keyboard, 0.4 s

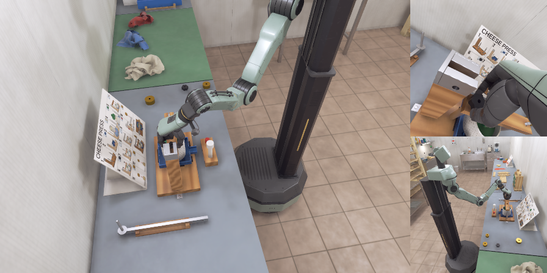R -162 911 746, -1 100 0, -100 -1 5, 18, tips 15 30 148, 21 79 150, 8 55 76, -13 52 68. Base. Camera 1969, -2 75 66, 100 3 0

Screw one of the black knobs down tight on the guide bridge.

> r1 e4 x16 thumb 1 1 0 index 0 1 0
